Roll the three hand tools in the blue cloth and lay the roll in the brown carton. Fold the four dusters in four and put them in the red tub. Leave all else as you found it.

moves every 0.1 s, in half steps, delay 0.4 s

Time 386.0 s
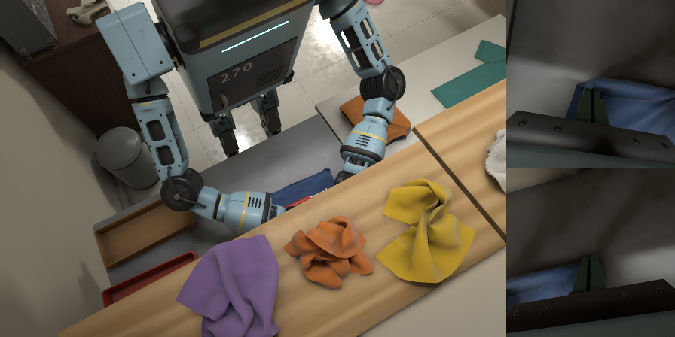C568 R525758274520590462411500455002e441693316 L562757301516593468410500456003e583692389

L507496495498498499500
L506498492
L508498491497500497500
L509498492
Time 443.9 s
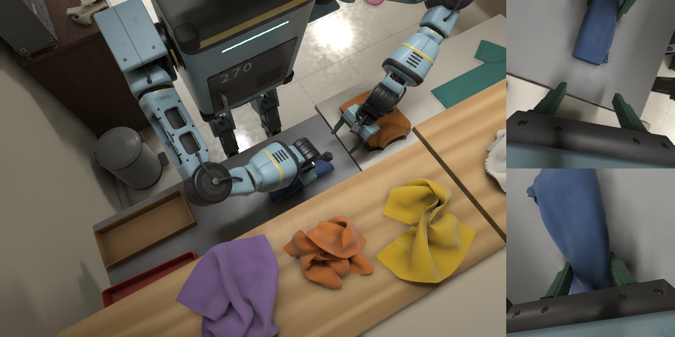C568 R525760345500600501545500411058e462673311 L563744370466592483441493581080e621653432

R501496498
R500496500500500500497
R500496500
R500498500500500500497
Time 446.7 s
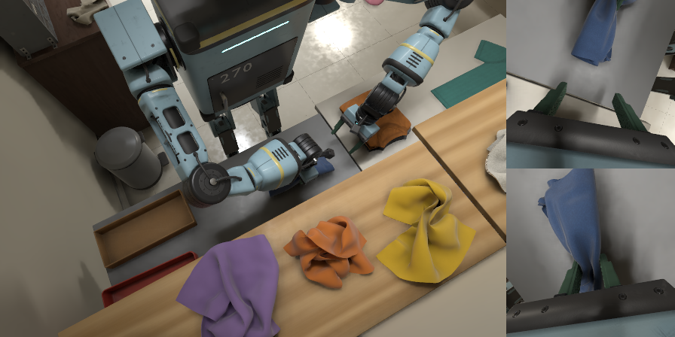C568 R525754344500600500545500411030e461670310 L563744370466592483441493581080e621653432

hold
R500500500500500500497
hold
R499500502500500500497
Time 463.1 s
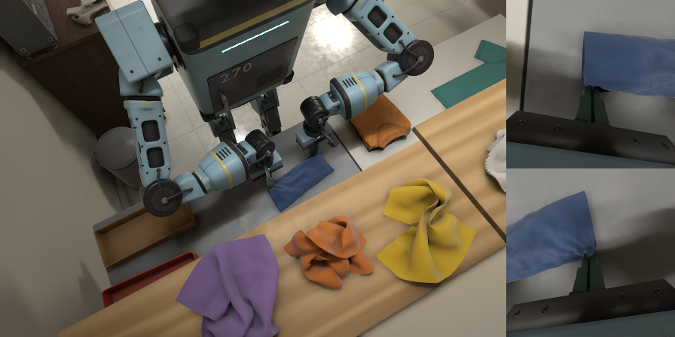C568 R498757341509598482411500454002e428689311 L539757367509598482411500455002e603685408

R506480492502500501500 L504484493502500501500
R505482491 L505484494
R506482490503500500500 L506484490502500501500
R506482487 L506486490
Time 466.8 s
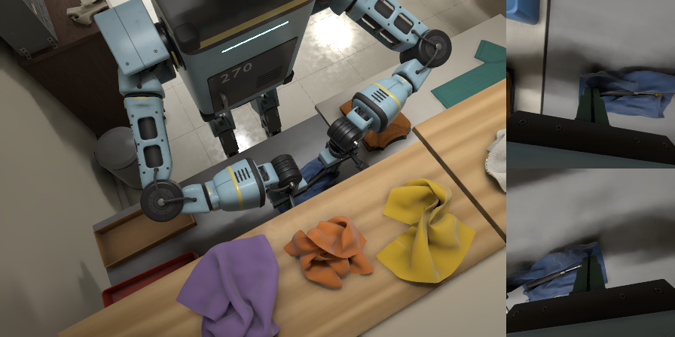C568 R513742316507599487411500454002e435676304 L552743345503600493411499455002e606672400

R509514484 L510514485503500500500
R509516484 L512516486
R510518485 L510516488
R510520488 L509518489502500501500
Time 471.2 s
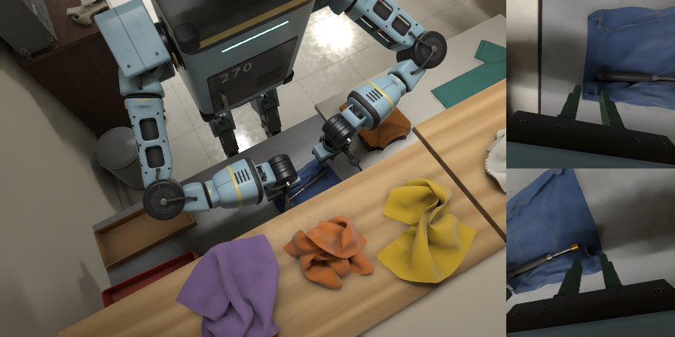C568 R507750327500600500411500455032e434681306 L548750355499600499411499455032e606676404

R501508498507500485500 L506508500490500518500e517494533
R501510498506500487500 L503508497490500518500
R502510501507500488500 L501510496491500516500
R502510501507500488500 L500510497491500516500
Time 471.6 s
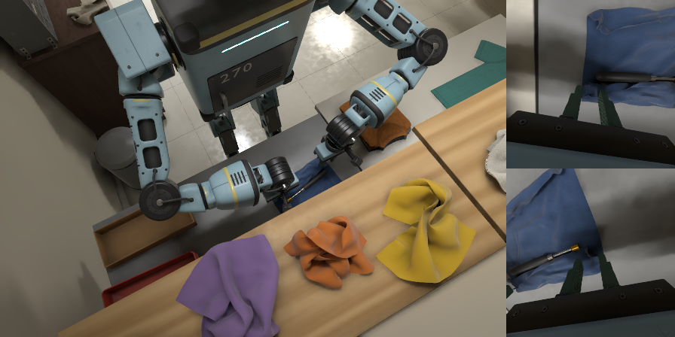C568 R507750327504600502411505455028e431681307 L548751355494600498411494455028e607676406

R503510500505500488500 L498510499493500515500
R501510498504500493500 L500512500495500512500
R500510500504500495500 L498512499495500509500
R503512500502500494500 L498514499495500509500
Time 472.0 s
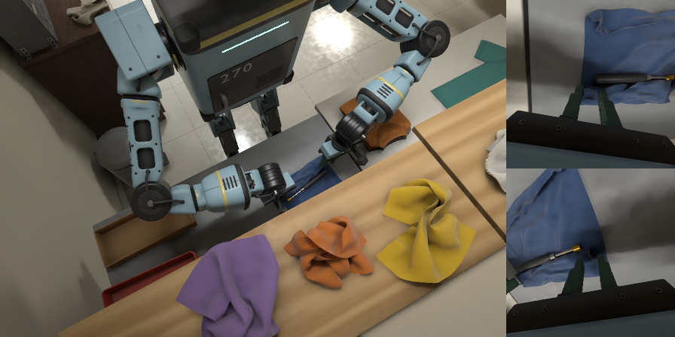C568 R508753327515598508412517455023e425683307 L549753354480597490413478456028e610676413

R502512501502500494500 L498512499496500507500
L500506500
R500502500 L500502500499500502500
hold
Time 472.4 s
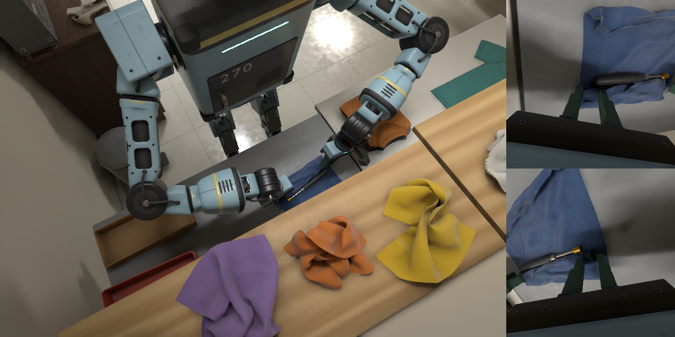C568 R508755327521597511413524456023e422684308 L549756354472595486415468457028e611677417

hold
hold
R500500500500500500496 L500500500500500500496
hold
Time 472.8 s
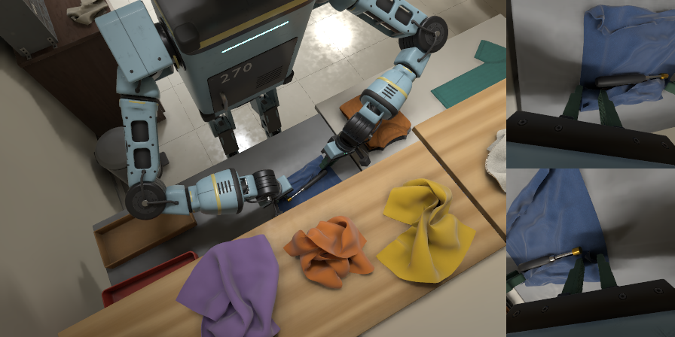C568 R508756327523597512414526456023e421685309 L549757354469594484416465458028e611677419

R500500500500500500496
L500502500500500500496
R500500500500500500496
L500500500500500500496
R500500500500500500497
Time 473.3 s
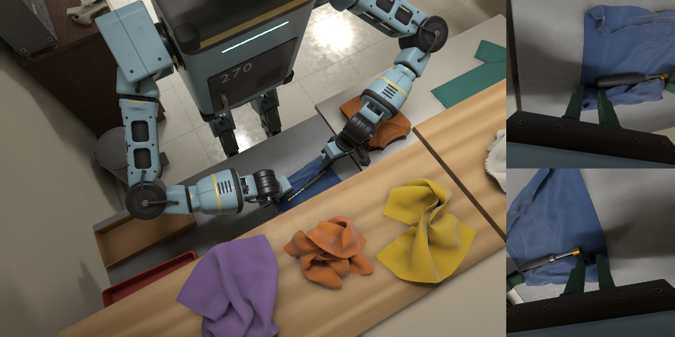C568 R508756327523597512414526456019e421685309 L549757354469594484416465458024e611677419

L500500500500500500496
R500500500500500500497
L500502500501500498497
hold
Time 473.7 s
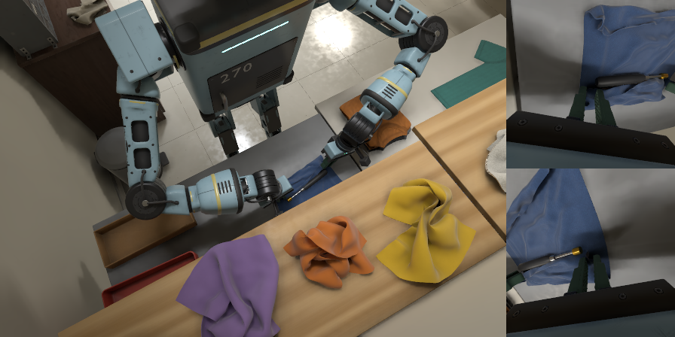C568 R508756327523597512414526456011e421685309 L549757354469594484416465458017e611677419

L500500500500500500497
R500500500500500500497
L500500500500500500497
hold
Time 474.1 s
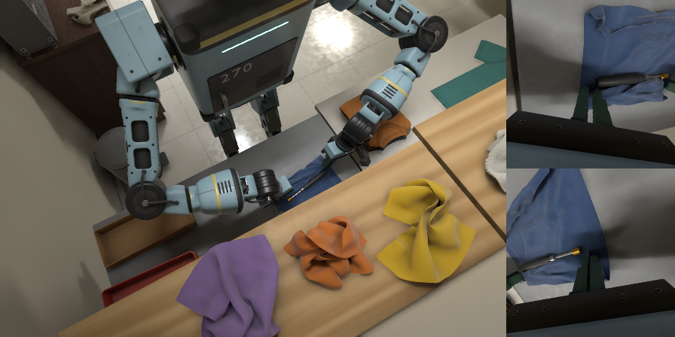C568 R508756327523597512414526456002e421685309 L549757354469594485416465458009e611678419

R498500499500500500505
hold
R500500500
hold
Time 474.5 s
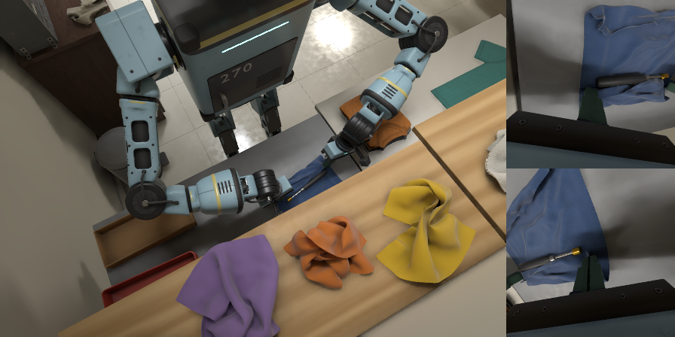C568 R508756327523597512414526456001e421685309 L549757354469594485416466458000e611678419

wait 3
L502498501499500504532
L503494503495500509500
L507494504495500509500
L506494505495500509500
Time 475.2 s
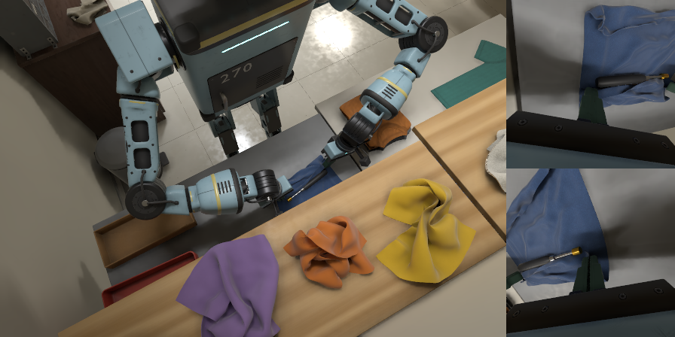C568 R508756327523597512414526456001e421685309 L549757354469594485416466458000e611678419

L506492502494500510500
L506492502495500509500
hold
hold
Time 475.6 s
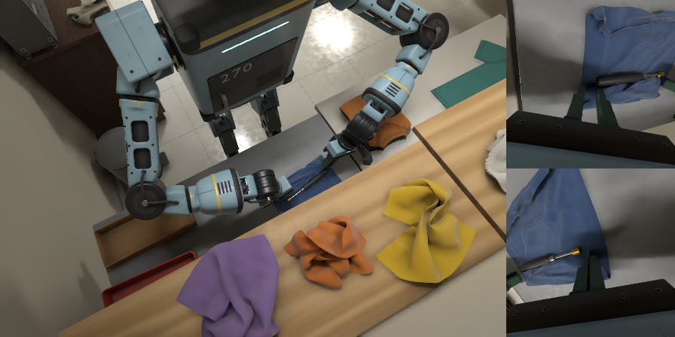C568 R508756327523597512414526456001e421685309 L549756354466592483418461458021e612677422

hold
hold
L497504500499500504500
L497508500496500507500
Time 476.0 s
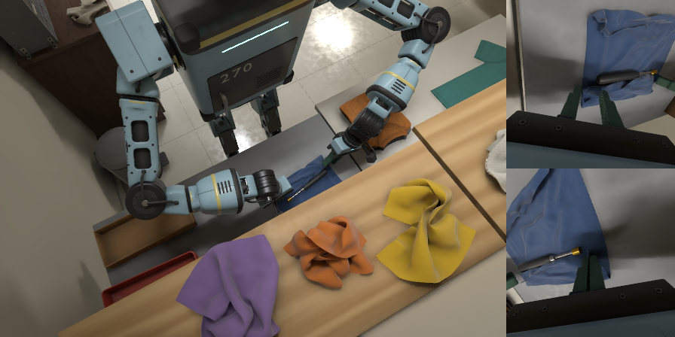C568 R508756327523597512414526456001e421685309 L551754355460589479420455460032e613676425

L497508500495500509500
L497508497495500509500
L495508496495500509500
L494506498496500507500
L498504499
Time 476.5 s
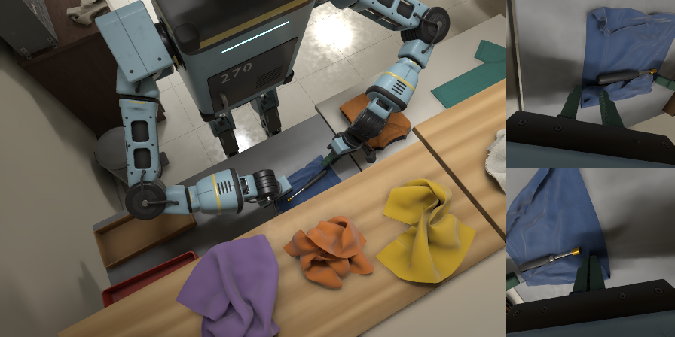C568 R508756327523597512414526456001e421685309 L550755355457588478422452461032e613676426

hold
hold
L498504499500500500496
L497506500
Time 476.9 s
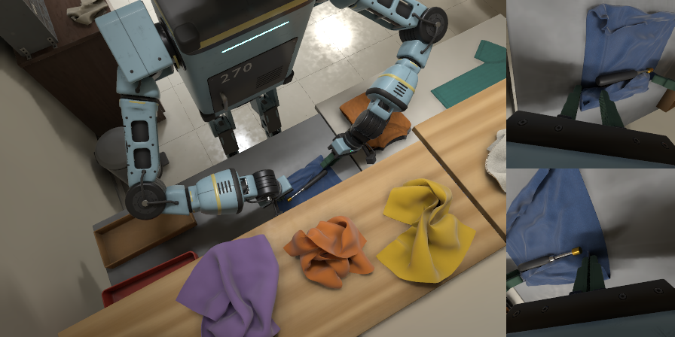C568 R508756327523597512414526456001e421685309 L550757355452584476425446462032e613677427

L496506499499500502496
hold
L497504497502500501497
hold
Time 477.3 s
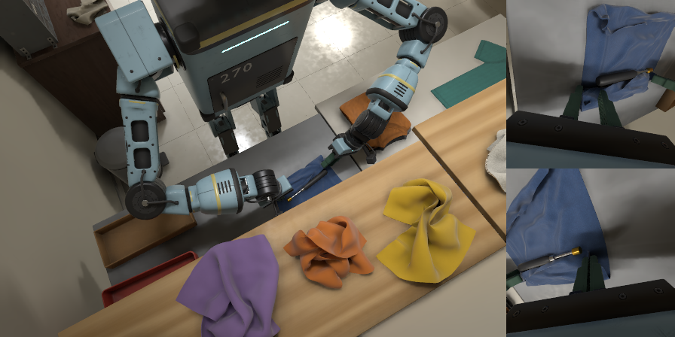C568 R508756327523597512414526456001e421685309 L550757355452584476425446462028e613677427

hold
L498504499499500502496
hold
L498504499500500500496
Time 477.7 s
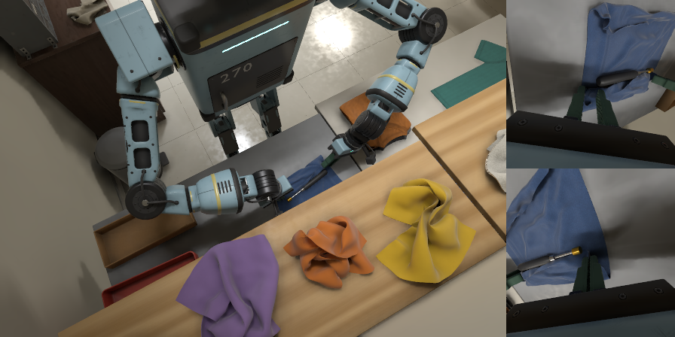C568 R508756327523597512414526456001e421685309 L549758355451584476425446462021e612678427

L498506499
L498504499500500500497
hold
hold
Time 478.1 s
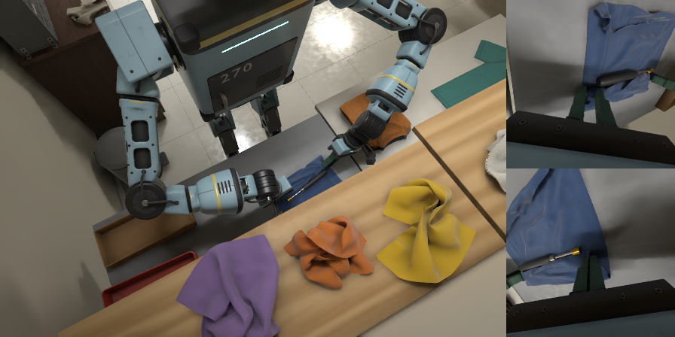C568 R508756327523597512414526456001e421685309 L549758354451583476426445462013e612678427

hold
L500502500500500500497
hold
L500502500500500500497
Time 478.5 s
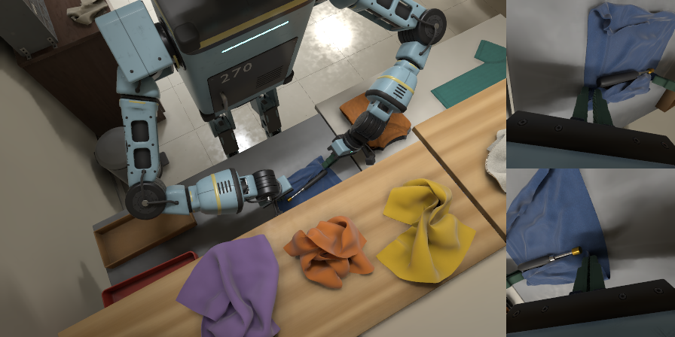C568 R508756327523597512414526456001e421685309 L549758354451584476426445462010e612678427

hold
hold
hold
hold
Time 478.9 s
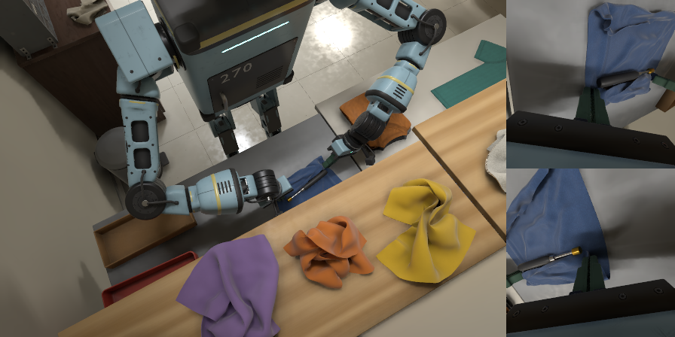C568 R508756327523597512414526456001e421685309 L549759354451583476426445462002e612678427

L500502500500500500505
hold
hold
hold
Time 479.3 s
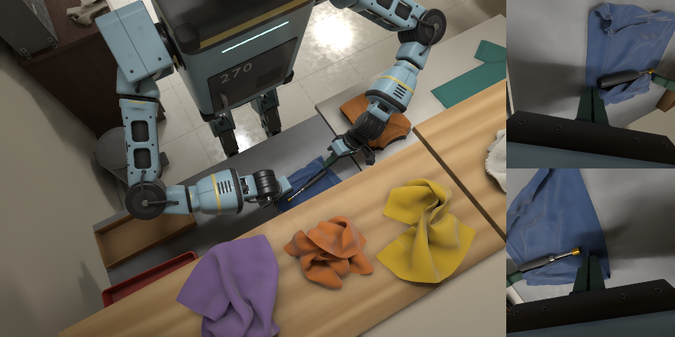C568 R508756327523597512414526456001e421685309 L549759354451583475426445462002e612678427

hold
R502496501 L498496499501500496500
R502492501 L498492499504500493500
R502492501 L498488499505500491500
R500494500 L500488497505500491500
R502492501 L500488497503500490500
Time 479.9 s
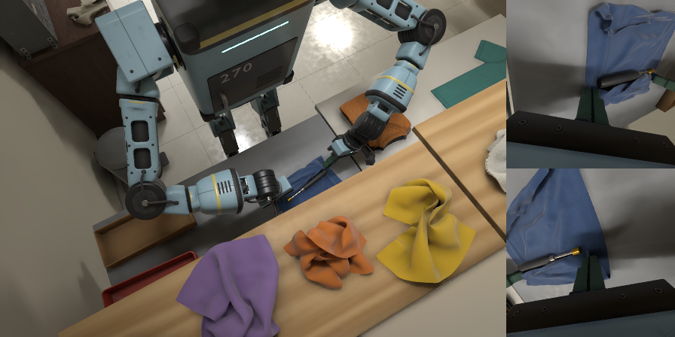C568 R508756327523597512414526456001e421685309 L549759354451584476426445462002e612678427

R502492501 L501488498503500490500
R502494501 L501490498505500491500
R500494500 L500492497505500491500
R501494498499500502500 L501490496504500493500e500490482
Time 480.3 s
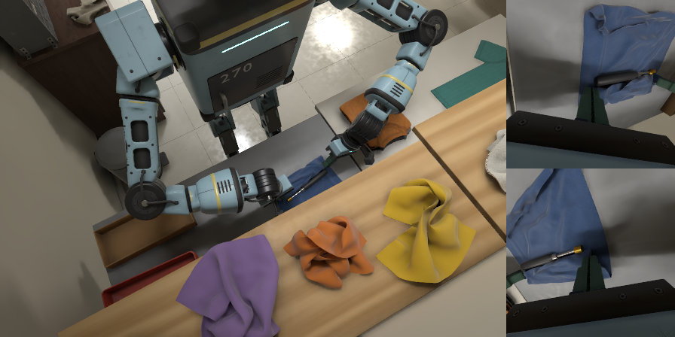C568 R509755327523597512414526456001e421685309 L549757354456587478422451460002e612677425

R503494497497500503500 L502490494504500493500
R505494494499500504500 L504490493505500491500
R505494494499500504500 L503492490505500491500
R506494492497500503500 L505492488504500493500
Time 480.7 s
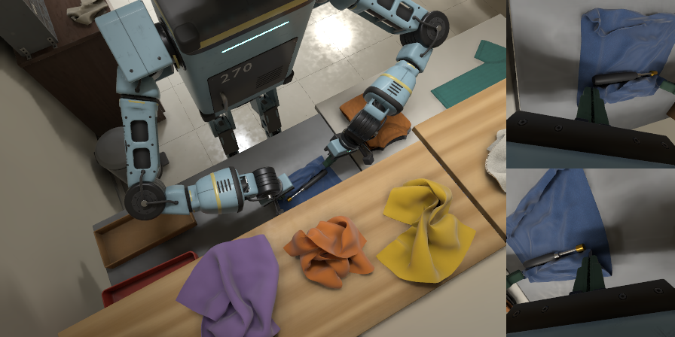C568 R509753328523597512414526456001e421684308 L549754354463591481419458459002e612677423

R505496491497500503500 L506496490505500494500
R504498493500500503500 L505498491505500494500
R504500493502500504500 L503500490505500494500
R505502491502500504500 L503502490506500492500
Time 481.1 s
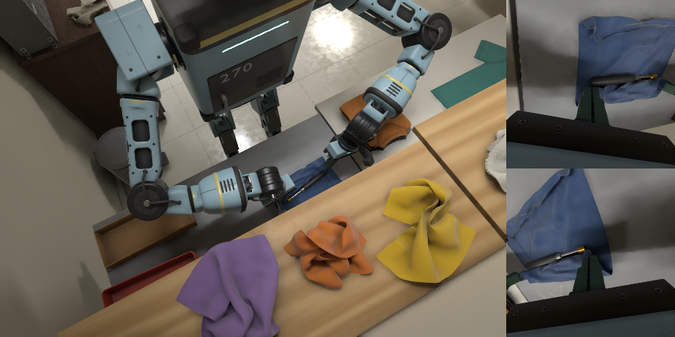C568 R510751326520597510413523456001e423683308 L550752352469594484416465458002e612675418

R506502492502500504500 L505502491507502495500
R505504491502500504500 L505502491507502495500
R505506491502500504500 L506504490507500495500
R505506491502500504500 L505506488507500495500
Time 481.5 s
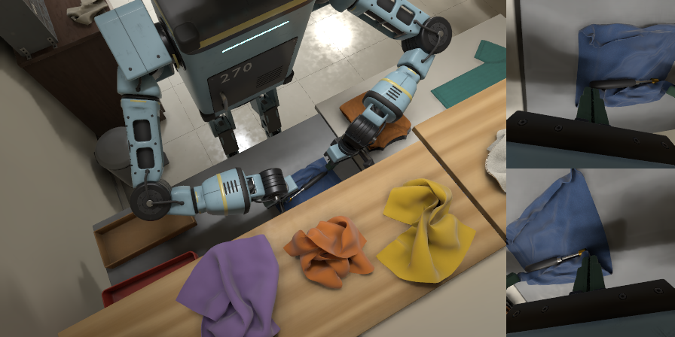C568 R511751324517598510413520456001e426683307 L551751349473596488415471456002e611675415

R505506491 L505508491507500495500
R502504494502500501500e508494496
L501502498
hold
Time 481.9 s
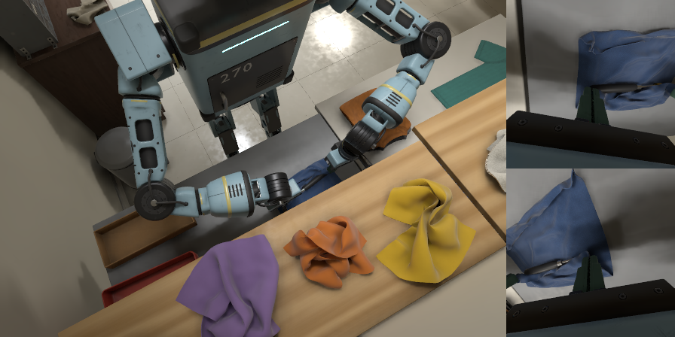C568 R512752323514598512412518456001e428683307 L552752347477597493414476455002e609675410

hold
hold
hold
hold
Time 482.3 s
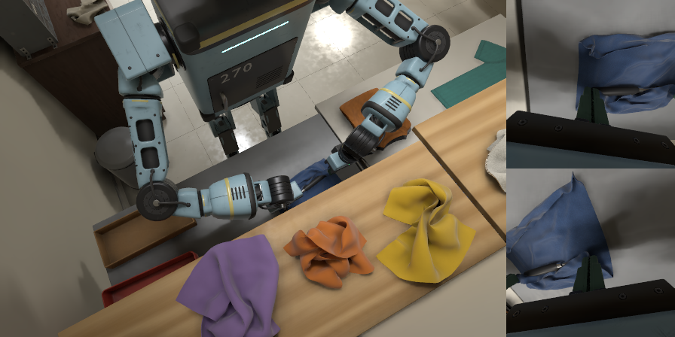C568 R512753322513598513412518456001e430682307 L552753346478597495413479455002e608675408

hold
hold
hold
hold
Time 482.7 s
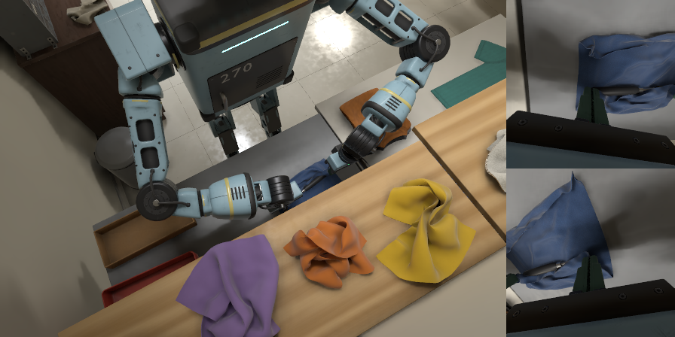C568 R512753322513598513412518456001e430682307 L552753346478597495413478455002e608675408

hold
R500498500 L500498503498500499500
R499496502498500499500 L499496504
R497496503497500497500 L500494506497500500500
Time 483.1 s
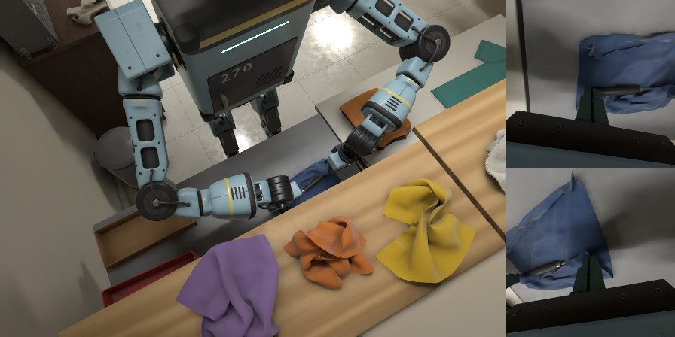C568 R512753322513598513412518456001e430682307 L552753346478597495413478455002e608675408

R497498503498500496500 L500494506
R496496502 L500496506497500500500
R496496502498500499500 L502496504497500500500
R497496500497500497500 L502496504497500500500
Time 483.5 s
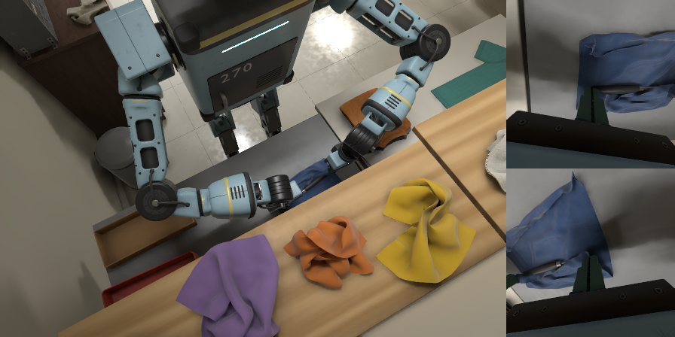C568 R512752322514598512412518456001e429682307 L552752347479598494413478455002e609675408

R496496499 L502496504497500500500
R496496499500500497500 L503496503497500500500
R496496499500500497500 L503496503497500500500
R496498499500500497500 L503496503497500500500
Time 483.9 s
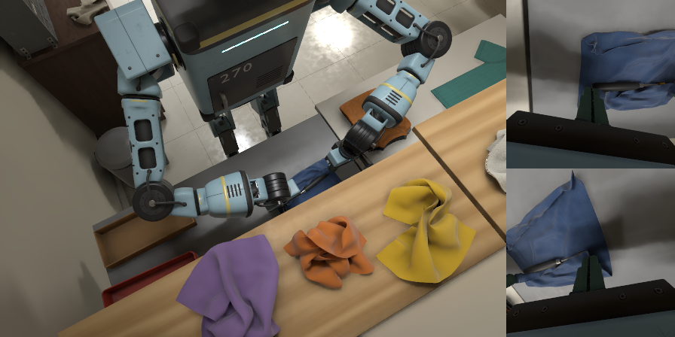C568 R511752322516598511412519456001e427682307 L553751348479597492413477456002e610674410

R497498497 L504496501
R497496497 L506496502
R495496496 L506496502
R494496498 L506496502
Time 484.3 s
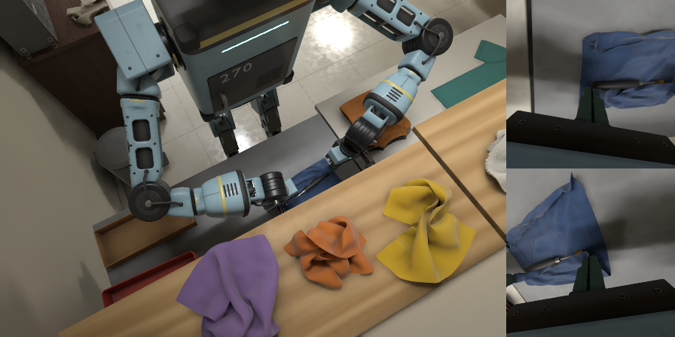C568 R510751322518598510413521456001e425681306 L553750349478597490413476456002e610674412

R494496498 L506498502
L503498503
hold
L500500500
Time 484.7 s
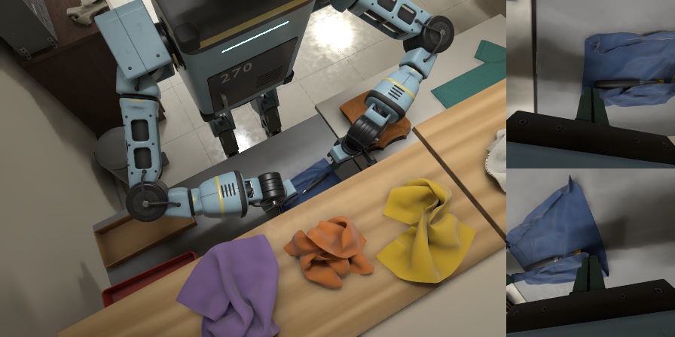C568 R509750321518598510413521456001e424681306 L554750349478597489413476456002e611673413

hold
hold
hold
R503502497502500501500 L503502497502500501500
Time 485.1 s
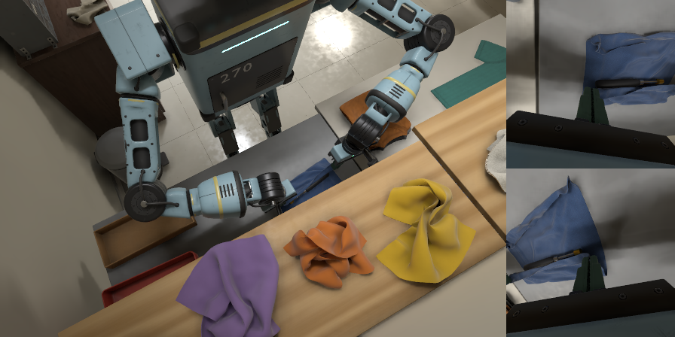C568 R509750321518598510413521456001e423681306 L555749350478597489413476456002e612673414

R505504494503500503500 L504504493504500501500
R504504493503500505500 L505506491507500501500
R504504493503500505500 L504506493
R505504494505500504500 L504506493504500501500
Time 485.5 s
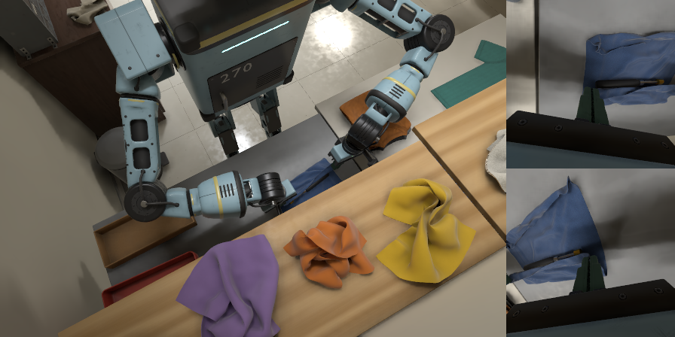C568 R509750321518598510413521456001e423681306 L555749350478597490413476456002e612673414

R505506494503500503500 L504506493507500501500
R505506494503500503500 L504506493507500501500
R502506494505500504500 L504506493506500500500
R502506494503500505500 L502506494506500500500
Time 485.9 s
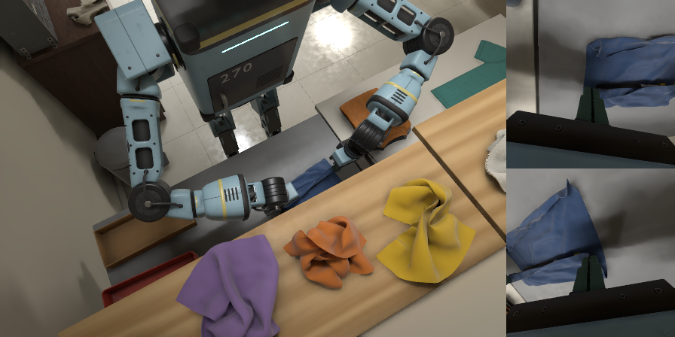C568 R510751319515598513412519456001e426681306 L556751348477597493414477455002e611673412

R502506494503500505500 L502506494504500501500
R504508495503500503500 L502508494504500501500
R503508497504500501500 L504508495
R501510496 L503508497504500498500
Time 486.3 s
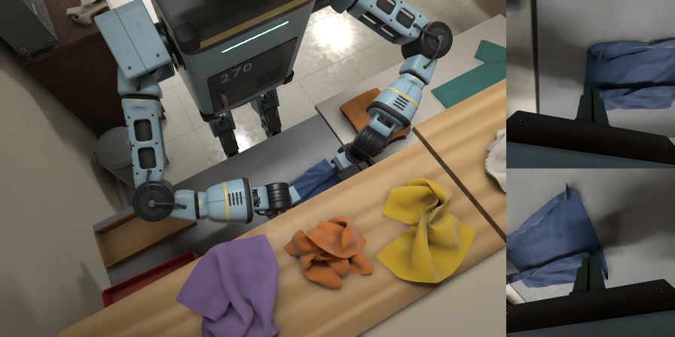C568 R511752318512598516412518457001e428681306 L557752346477597498414479454002e609674409

R503508497503500503500 L503508497506500500500
R503510497503500503500 L501510496
R503510497 L502510494503502500500
R501510498504500501500 L503510497506502500500
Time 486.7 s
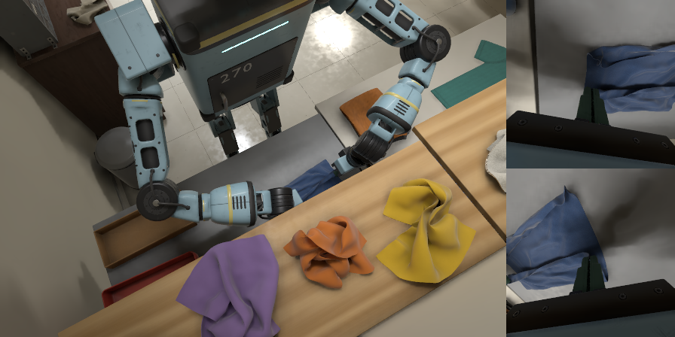C568 R511753317510598518411517457001e430681307 L557753345476597501414479454002e608674407

R501510498 L503510497
R501512496503500503500 L500510497503500500500
R501510498 L501510498503500500500
R501506498502500501500 L501506498503500500500
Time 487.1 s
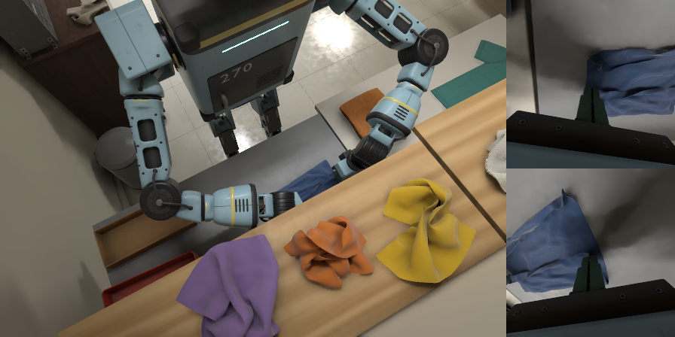C568 R512756317509597520411517458001e432682307 L557755344476597504414481454002e607675405

hold
R500500500
hold
R500500500500500500516 L500500500500500500516
